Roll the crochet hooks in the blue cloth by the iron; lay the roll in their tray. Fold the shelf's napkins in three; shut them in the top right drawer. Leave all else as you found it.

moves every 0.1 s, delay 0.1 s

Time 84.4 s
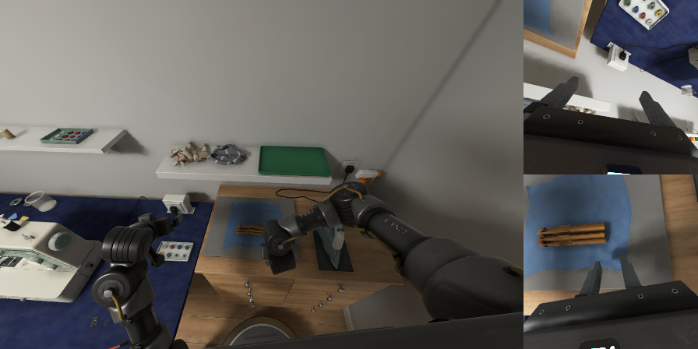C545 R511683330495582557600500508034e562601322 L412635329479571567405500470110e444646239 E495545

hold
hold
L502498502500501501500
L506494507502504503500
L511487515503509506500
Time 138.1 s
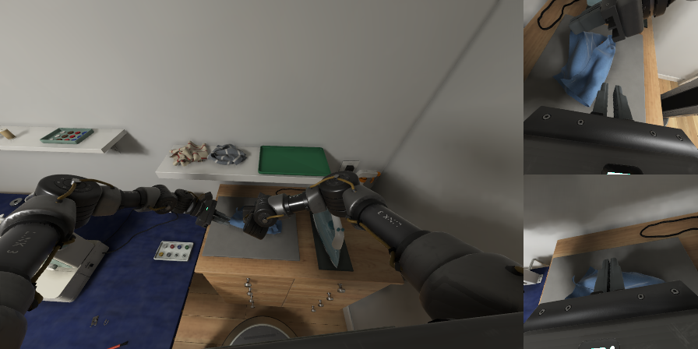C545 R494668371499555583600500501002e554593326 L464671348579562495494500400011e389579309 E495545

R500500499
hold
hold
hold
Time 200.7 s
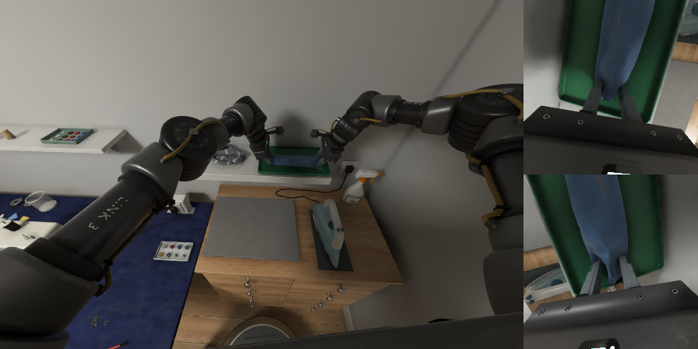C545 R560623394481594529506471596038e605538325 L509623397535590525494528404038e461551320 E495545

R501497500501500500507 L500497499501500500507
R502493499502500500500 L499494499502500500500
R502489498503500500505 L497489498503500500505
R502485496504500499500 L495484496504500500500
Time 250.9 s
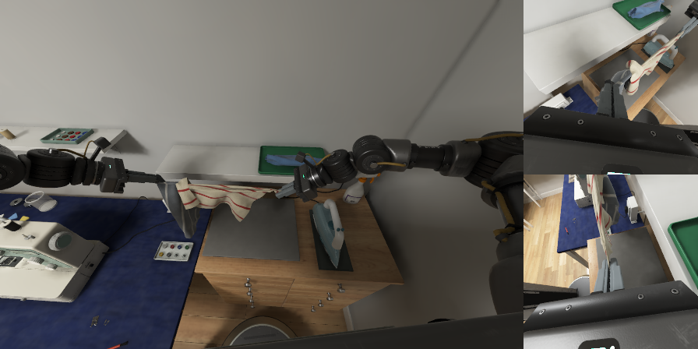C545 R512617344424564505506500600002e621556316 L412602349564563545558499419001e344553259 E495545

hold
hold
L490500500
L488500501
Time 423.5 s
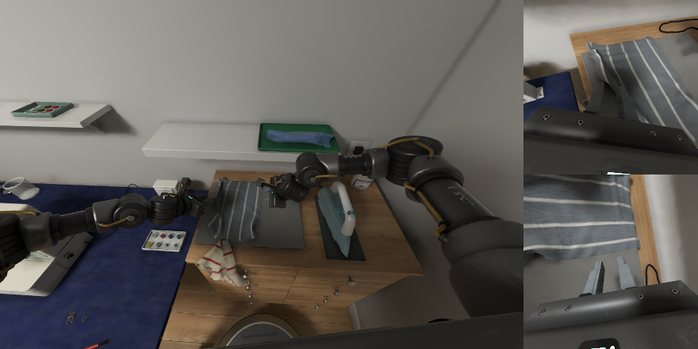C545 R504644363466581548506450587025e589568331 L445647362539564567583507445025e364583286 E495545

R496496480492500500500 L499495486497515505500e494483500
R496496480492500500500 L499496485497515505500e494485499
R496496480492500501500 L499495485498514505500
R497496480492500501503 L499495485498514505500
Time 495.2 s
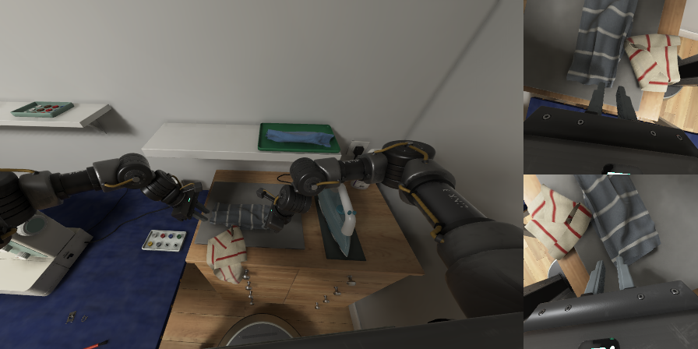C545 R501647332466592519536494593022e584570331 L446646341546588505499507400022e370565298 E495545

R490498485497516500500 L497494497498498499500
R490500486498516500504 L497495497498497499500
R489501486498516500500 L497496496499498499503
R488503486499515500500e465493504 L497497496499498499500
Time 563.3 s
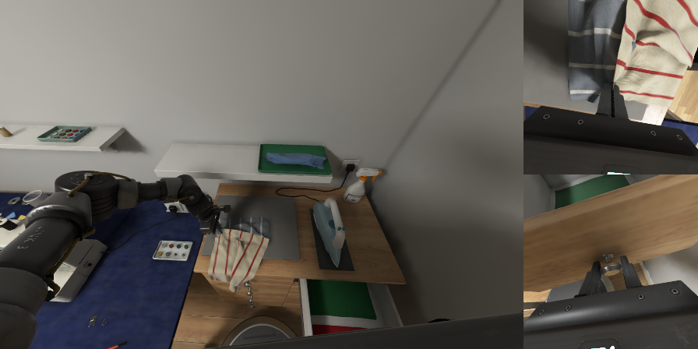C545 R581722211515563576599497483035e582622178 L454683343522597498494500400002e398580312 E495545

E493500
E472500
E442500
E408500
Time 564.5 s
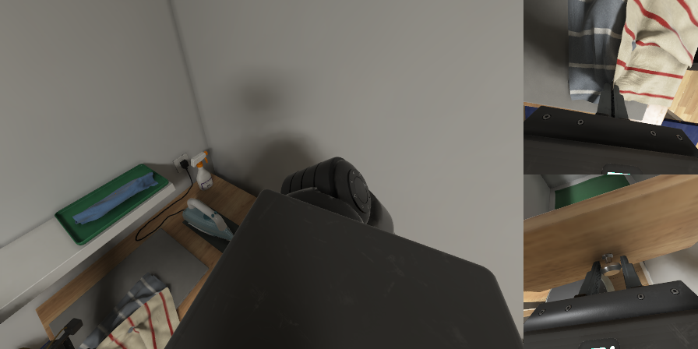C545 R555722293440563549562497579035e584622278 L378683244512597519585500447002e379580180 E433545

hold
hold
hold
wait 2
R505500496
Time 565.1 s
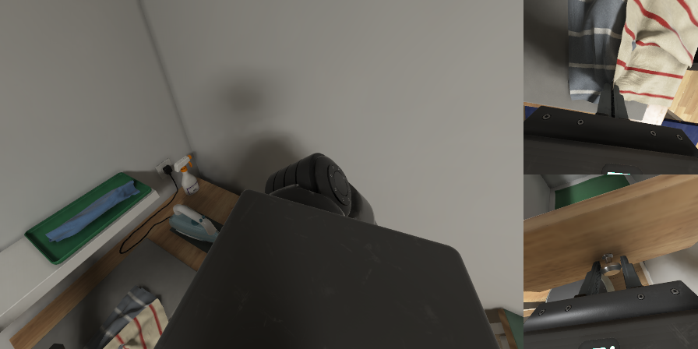C545 R551722297437563546557497582035e581622283 L378683236511597520588500453002e382580173 E430545

R501500499499502498507
R500500499
R500499499500502499515
hold
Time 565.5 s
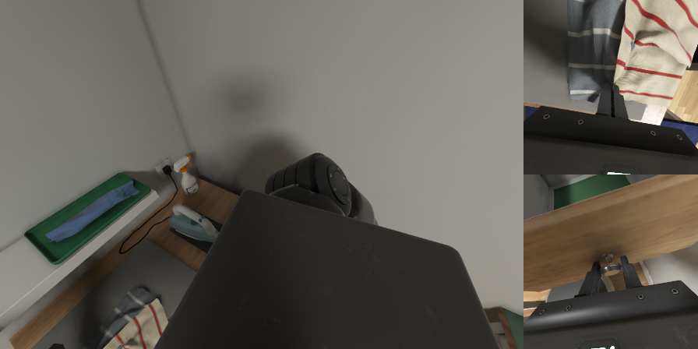C545 R550722297438564546557497582042e581621286 L377683236511597520588500453002e381580174 E430545

R499500500
hold
hold
hold
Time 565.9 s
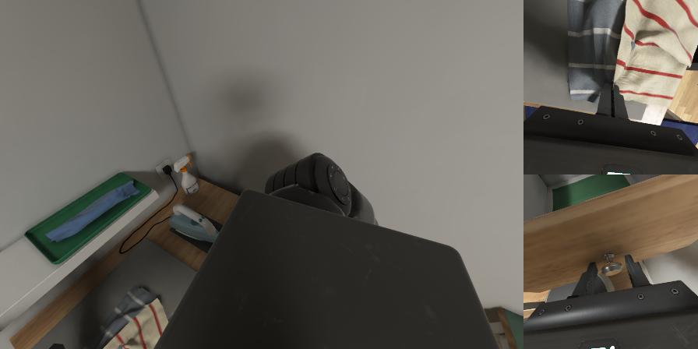C545 R550722297439564546558496581050e582621285 L378683237511597520588500453002e381580174 E430545

hold
hold
R507495495
R514489491
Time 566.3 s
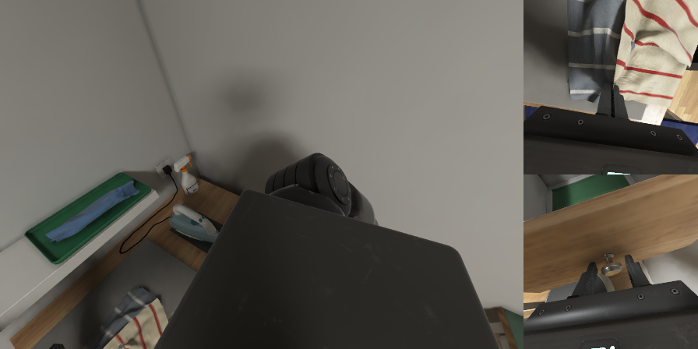C545 R551722296439564546558496581050e582620285 L378683236511597520588500453002e381580173 E430545

R516482488499500500500
R511477488497500502500
R504469489493499504500e527471519
R496463491489498506500e528466532
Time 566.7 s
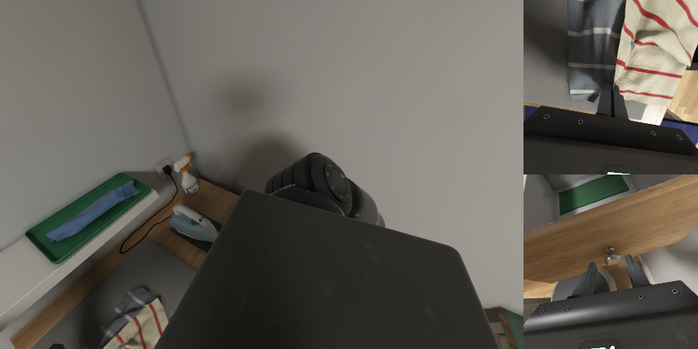C545 R556712292438565543558502581050e590612288 L378683237511597520588500453002e381580174 E430545

R491458491487498506500
R489458489486498507500
R488462488486498507500
R487468487486498507500e504486534
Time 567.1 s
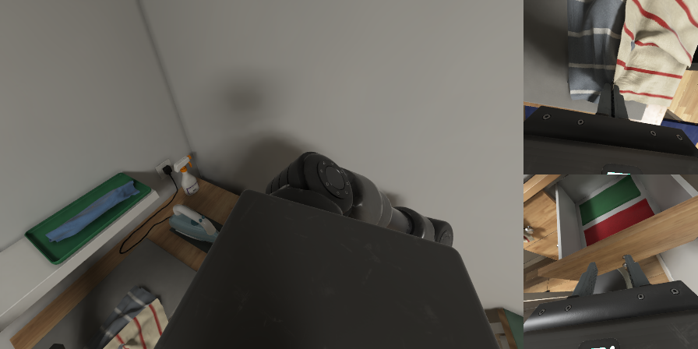C545 R552697287432566530555520581050e597602300 L378683236511597520588500453002e381580173 E430545

R485479486488498504500
R482490487491498500500
R477495486492498497500
R472497485493498496500
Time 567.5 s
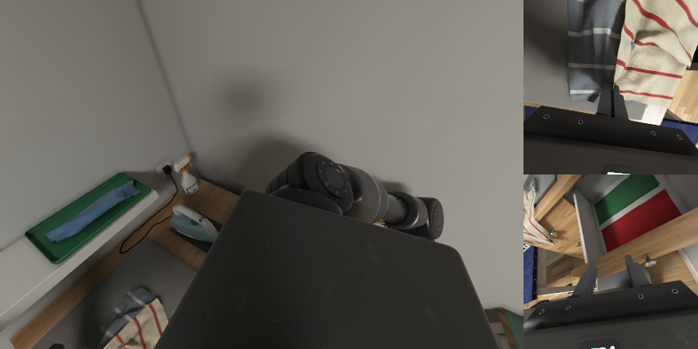C545 R544689281430569517553535577050e597598313 L378683236511597520588500453002e381580173 E430545

R466498485493497495500
R461498484493497495500
R459498484493498495500
R459499485493498495500
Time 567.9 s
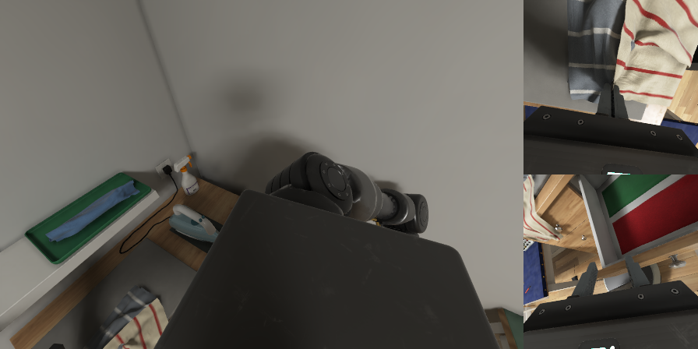C545 R531689276434575509553538576050e594601317 L378683236511597520588500453002e381580174 E430545

R460499486493497495500
R461499487494497494500
R465499488494498494500
R470500490494498495500
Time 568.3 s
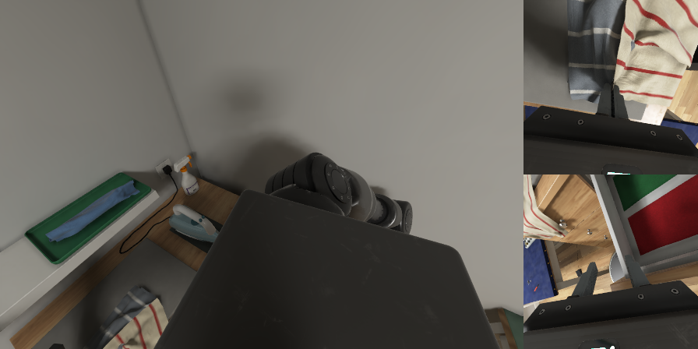C545 R514688270440580500554540574050e589608317 L378683236511597520588500453002e381580173 E430545

R483500493496498497500
R494500498498499499500
hold
hold
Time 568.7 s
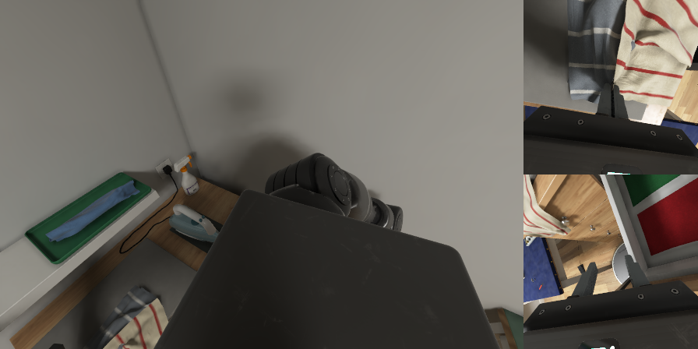C545 R508688268444582494554542573050e585613317 L378683236511597520588500453002e381580174 E430545

hold
R491499496501494500500
R482499493501488499500
R479499492502484499500
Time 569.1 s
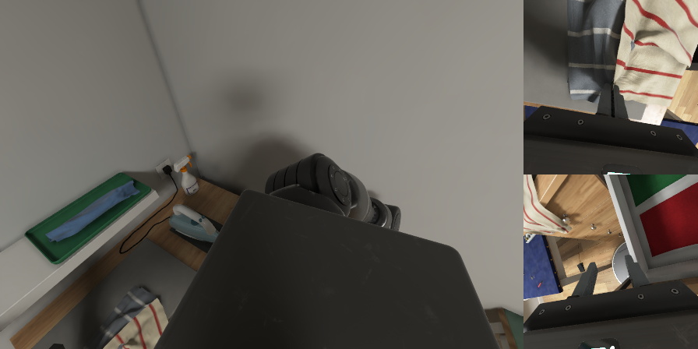C545 R504688266444583491548541577050e583615319 L377683237511597520588500453002e381580174 E430545

R481500493502484499500
R482500493502484499500
R483500493502484499500
R485499493502484499500
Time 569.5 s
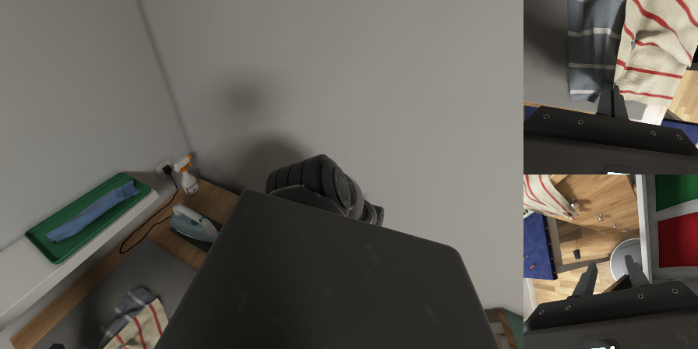C545 R497688263449584481529538588050e576620323 L378683236511597520588500453002e381580173 E430545

R485499493501484499500
R485500494501485498500
R486500494502485498500
R487500494502484499500
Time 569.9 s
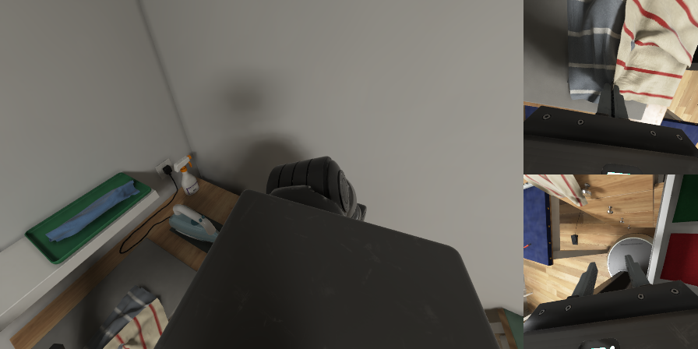C545 R491688261456586472510535593050e566625328 L378683236511597520588500453002e381580173 E430545

R487499494501484499500
R486499496501484499500
R486499496501484499500
R485500497502484499500
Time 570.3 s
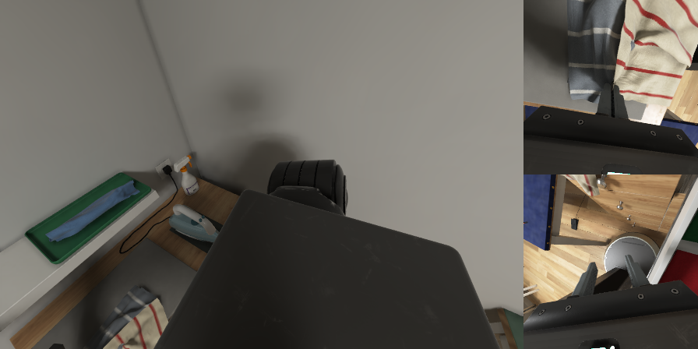C545 R485688259464587465488532594050e551628338 L378683236511597520588500453002e381580174 E430545

R485500496502484499500
R484499497501484498500e433502525
R484499498501484498500e429500521
R482500500502485499500
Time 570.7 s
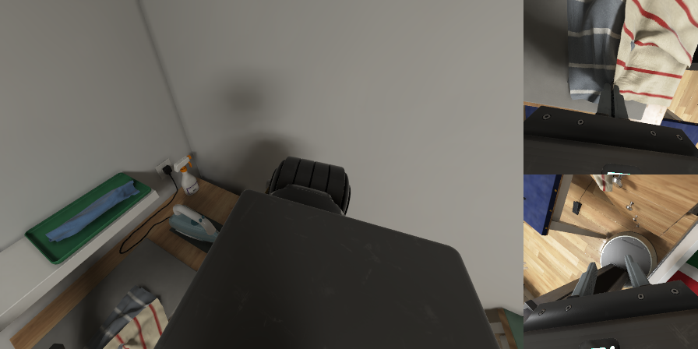C545 R478687258474588461467530590050e527629347 L377683236511597520588500453002e381580174 E430545

R480499501503486499497
R478496502503488500500
R474493504503490502496
R472490505503491502500
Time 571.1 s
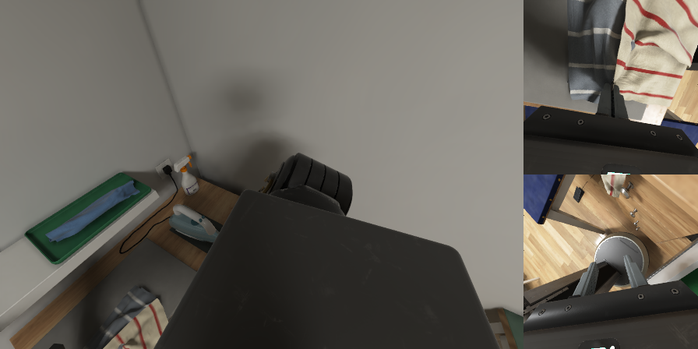C545 R470686259479590461453526584046e509629348 L378683236511597520588500453002e381580174 E430545

R469487507504491502500
R467485508504490502500
R465484509504490502497
R464483510504491502500
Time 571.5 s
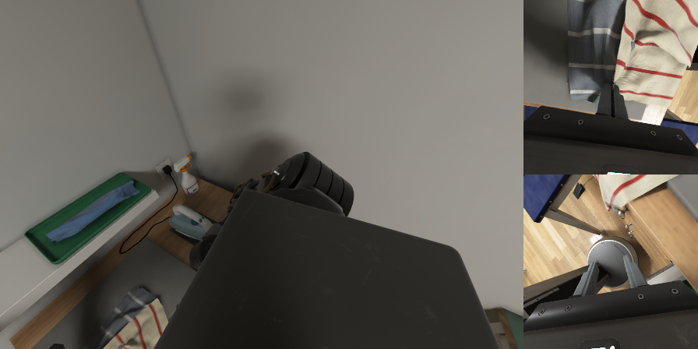C545 R457681262481591463441520578043e490624348 L378683236511597520588500453002e381580173 E430545

R463483510504491503500
R464484510504491503500e464476502
R463485511504490503497e463469505
R463487511503491503500e469471504
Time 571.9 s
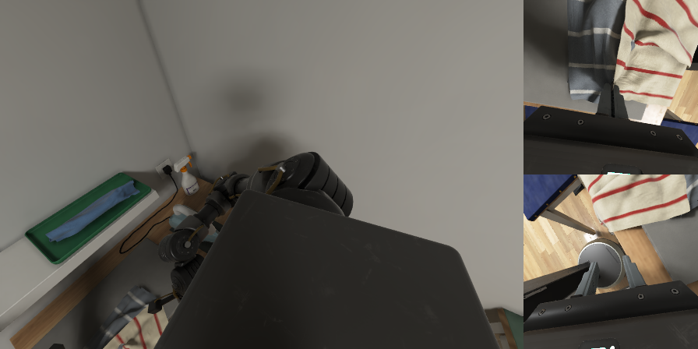C545 R439673267482592466429512569040e469612349 L378683236511597520588500453002e381580174 E430545

R462489511503491503500e476478501
R464492510504491502500
R465495509504491502500
R466500509504493501500
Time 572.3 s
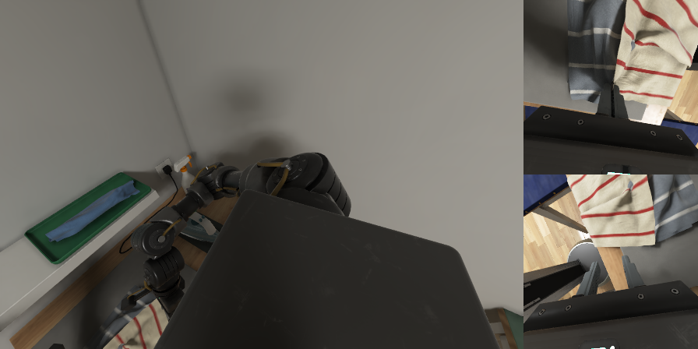C545 R424670271483593469420506560040e460604349 L378683236511597520588500453002e381580173 E430545

R466503509505494500497
R466506510505495500500
R465508509505495500500
R466510509505495499500
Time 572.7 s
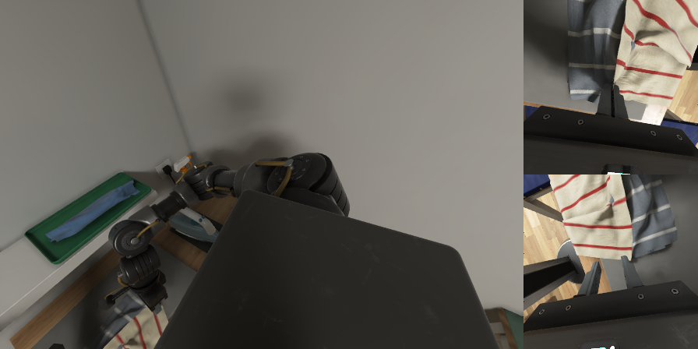C545 R409672275486595474415502553037e452600344 L378683236511597520588500453002e381580174 E430545

R469510508505495499500
R475509507504496500500
R481507505503497500500
R490504503
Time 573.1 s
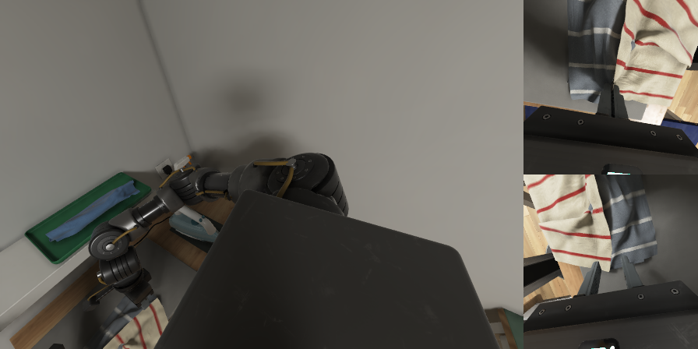C545 R399676278489597478413501548037e447598339 L378683237511597520588500453002e381580174 E430545

hold
hold
hold
hold
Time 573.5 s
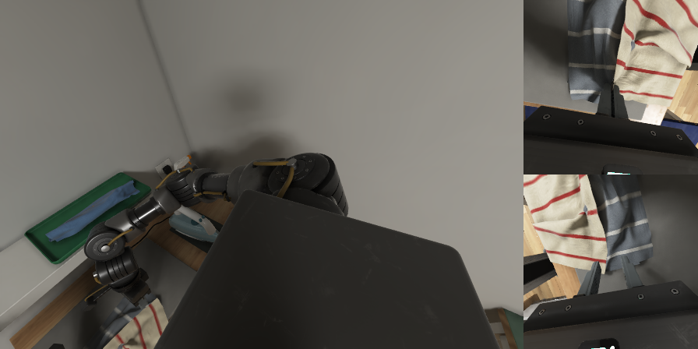C545 R398676278489597479412500548037e445597337 L378683236511597520588500453002e381580173 E430545

E502500
E516500
E543500
E576500
E607500
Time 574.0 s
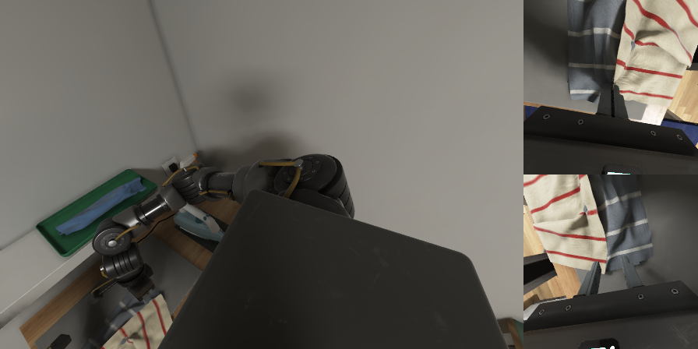C545 R403676288487597480418500557037e456597342 L379683249513597519583500444002e376580186 E436545

E630500
E642500
E643500
R500500500 E631500
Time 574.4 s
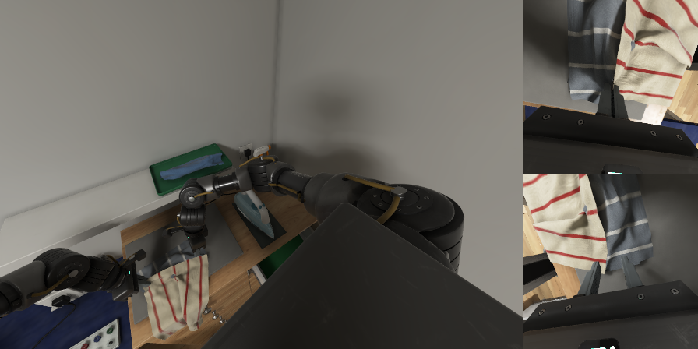C545 R448676330478597490459500591037e521597347 L406683309521597509541500409002e371580256 E467545

E608500
E575500
hold
hold
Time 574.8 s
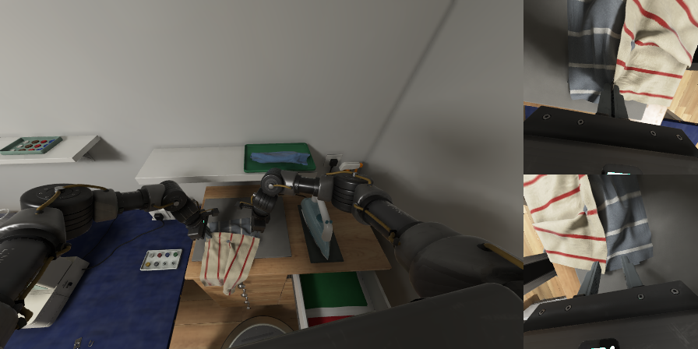C545 R496676342476597501503500600037e570597326 L450683341523597499498500400002e395580309 E493545

hold
hold
hold
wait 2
R498502499501500500505
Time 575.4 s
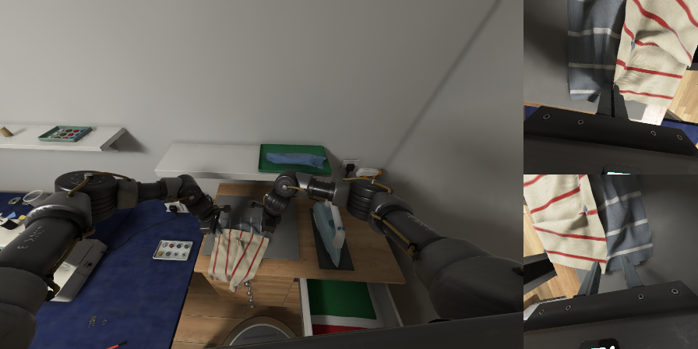C545 R500676342476597501506500600037e573597324 L454683343523597499494500400002e398580313 E495545

R497505497501500500516
R495508495501500499500
R495509496501500499512
R495510497501500499500
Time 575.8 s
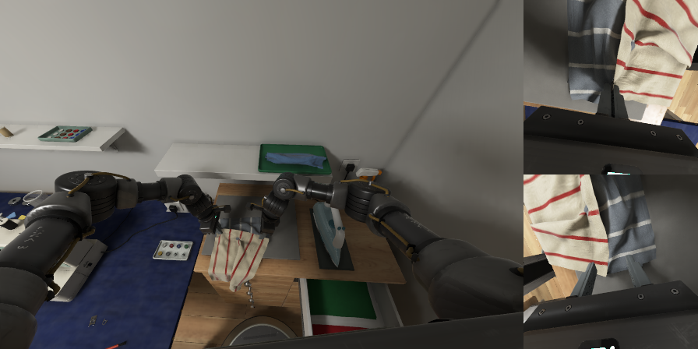C545 R498679341477597503506499600060e571599323 L454683343523597499494500400002e398580313 E495545

R498512498501500499500
R500513498
R500512499
R500512500
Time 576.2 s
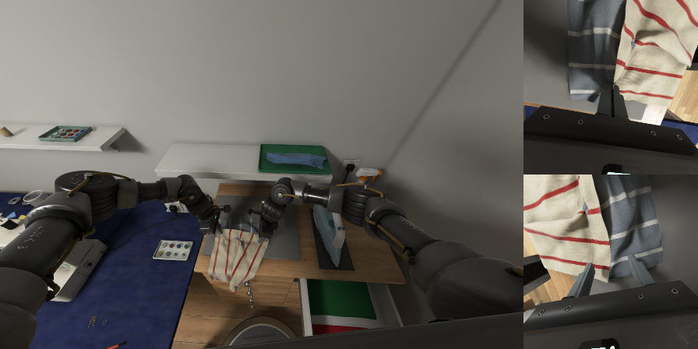C545 R498684340478597504507498600060e570601322 L454683343523597499494500400002e398580313 E495545

R500512500
R500510500
R500507500
R500504500
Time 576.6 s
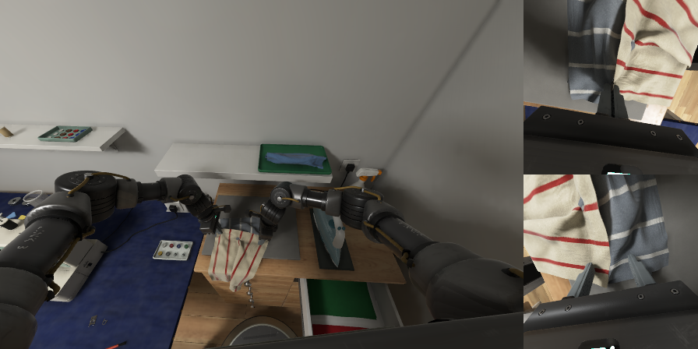C545 R498688341478597504506498600060e569603321 L454683343523597499494500400002e398580313 E495545

hold
hold
R500502501501500500495
R500502502
R500502504
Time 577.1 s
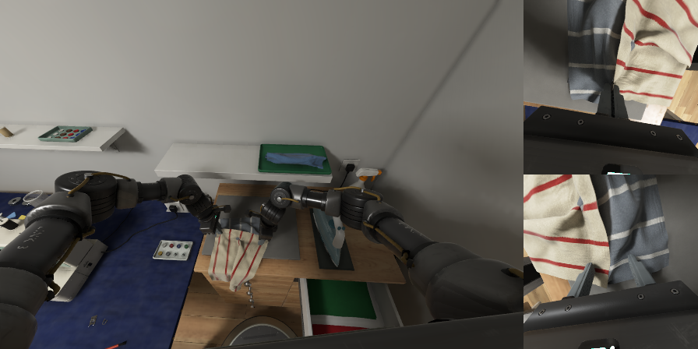C545 R498688341478597504506498600058e569603321 L454683343523597499494500400002e398580313 E495545

R500502505500500500494
R500502505
R501502505501500500494
R501502505
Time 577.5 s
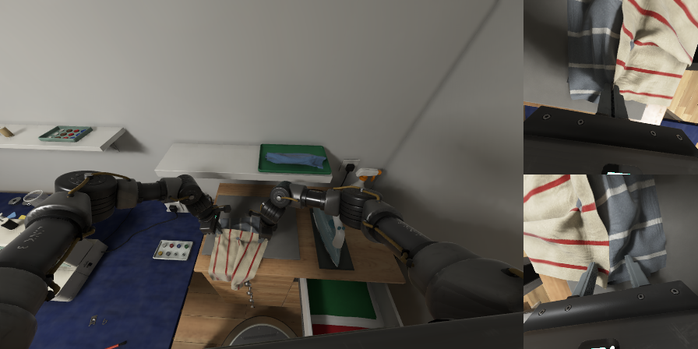C545 R497688342478597503506498600044e568603321 L454683343523597499494500400002e398580313 E495545

R502502505501500500494
hold
R501502503
hold
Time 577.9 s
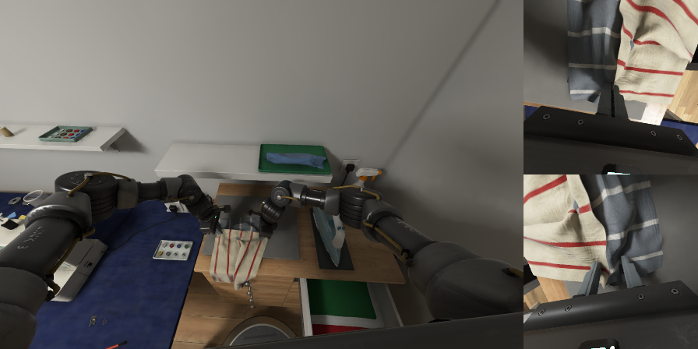C545 R498688343477597504506498600038e568602321 L454683343523597499494500400002e398580313 E495545

hold
hold
R501502502500500499497
hold
R501502501500501500497
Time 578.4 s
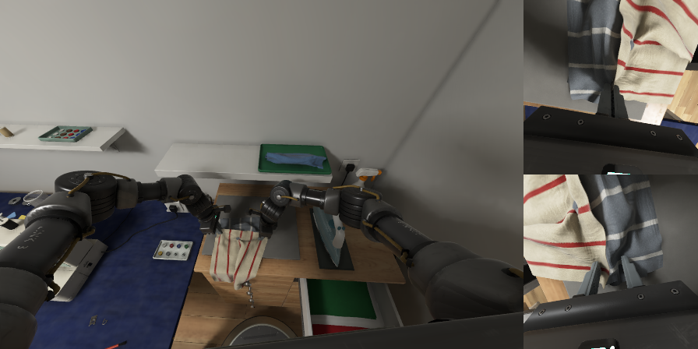C545 R497688344478597504506498600038e568602321 L454683343523597499494500400002e398580313 E495545

hold
R501502501501500500500
hold
hold
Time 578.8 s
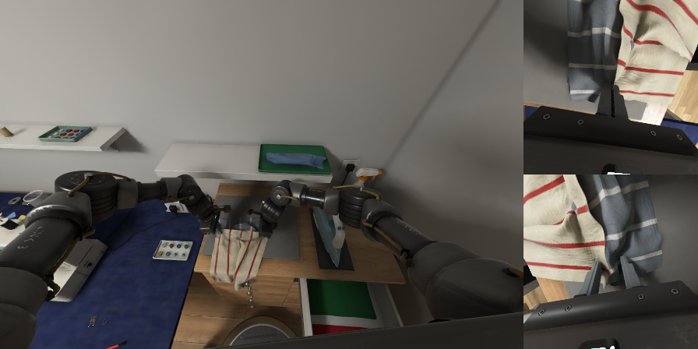C545 R497688344478597504506497600035e568602321 L454683343523597499494500400002e398580313 E495545

hold
R501502501500500500495
hold
hold
hold
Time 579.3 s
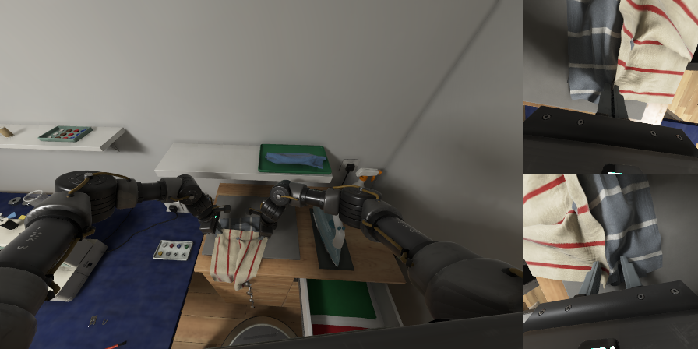C545 R497688344477597504506497600031e568602321 L454683343523597499494500400002e398580313 E495545

R501502501500500500494
hold
hold
hold
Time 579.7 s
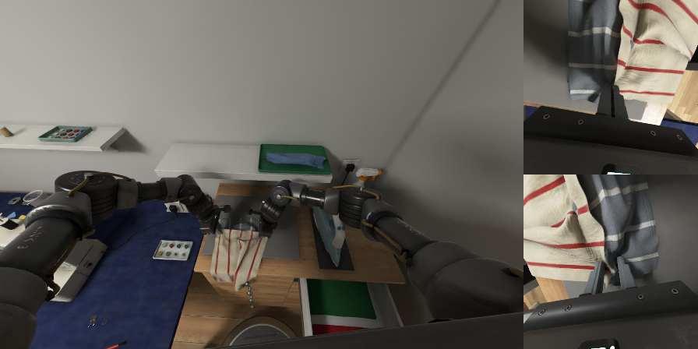C545 R498688344477597504506498600025e568602321 L454683343523597499494500400002e398580313 E495545

R501502501500501499494
hold
R501502501500500500500
hold
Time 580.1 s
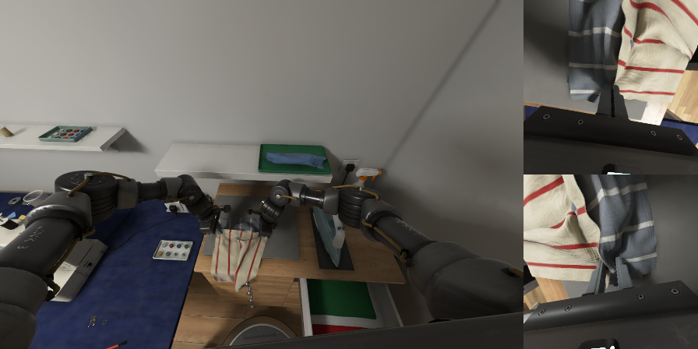C545 R498688344478597504506498600019e568602321 L454683343523597499494500400002e398580313 E495545

R501502501500500500494
hold
hold
hold
R501502501500500500496
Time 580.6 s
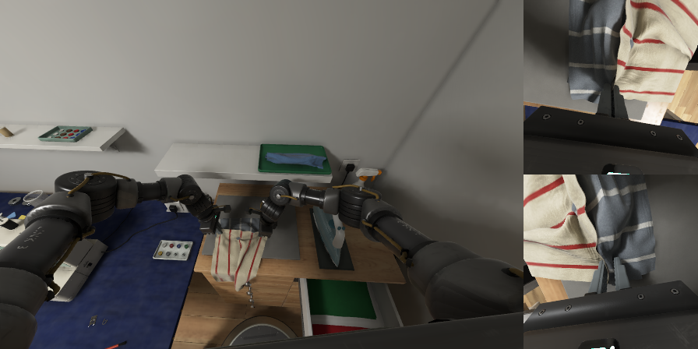C545 R497688344478597504506498600014e568602322 L454683343523597499494500400002e398580313 E495545

hold
hold
hold
R502502501500500500497
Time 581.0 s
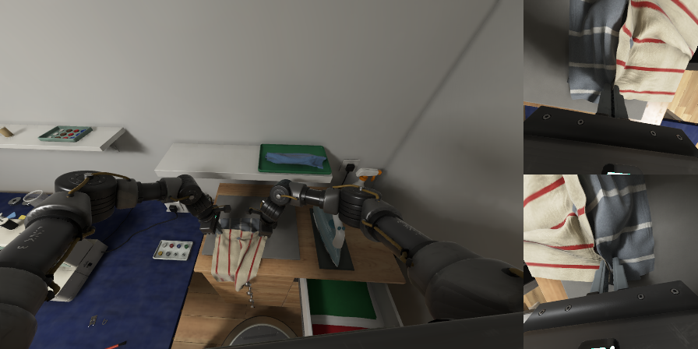C545 R497688344477597504506498600010e568602322 L454683343523597499494500400002e398580313 E495545

hold
R501502501500500499497
hold
hold
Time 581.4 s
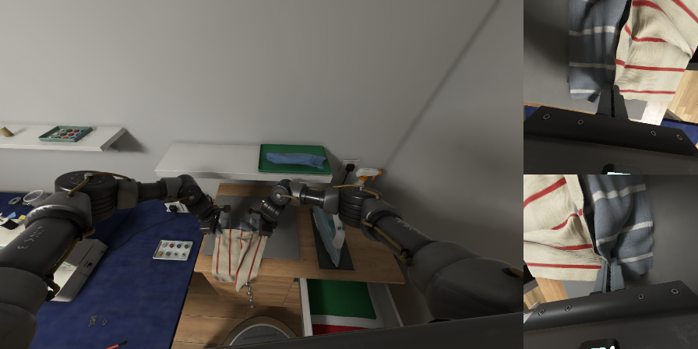C545 R498688345478597504506498600004e567602322 L454683343523597499494500400002e398580313 E495545

hold
hold
R501502501500501500504
hold
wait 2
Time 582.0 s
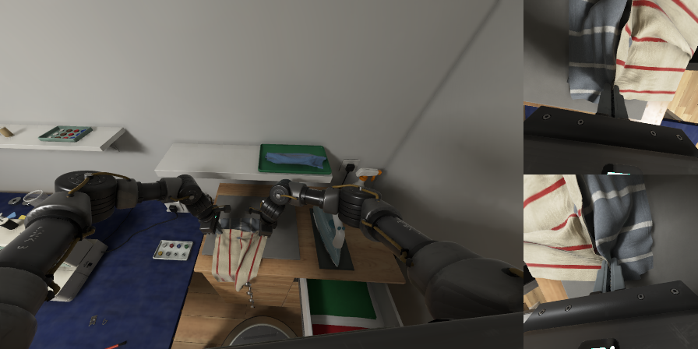C545 R498688345478597504507498600004e567602322 L454683343523597499494500400002e398580313 E495545

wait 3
R501500500
R502498499
R502495498499500500500
R501492497
R500491496
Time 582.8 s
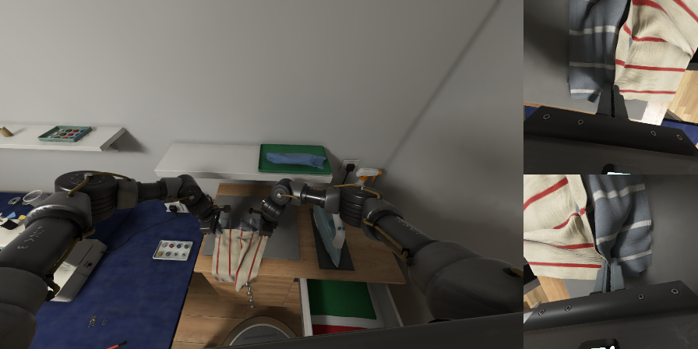C545 R498686343478597503507498600004e569601322 L454683343523597498494500400002e398580313 E495545

R501491496499500500500
R501492497
R500494498499500500500
R500497499
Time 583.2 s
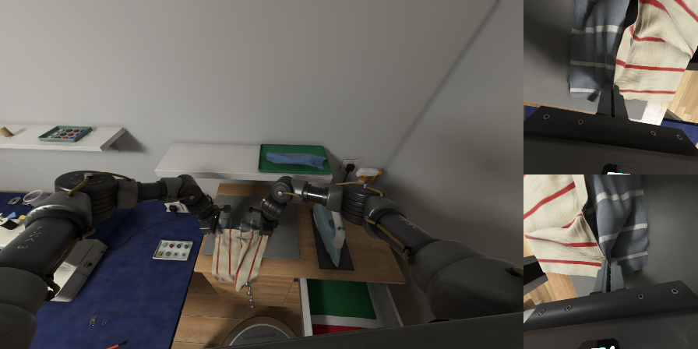C545 R498683342478597502507499600004e570600322 L454683343523597499494500400002e398580313 E495545

hold
hold
R500494499 L500494499
R500487497 L499487499
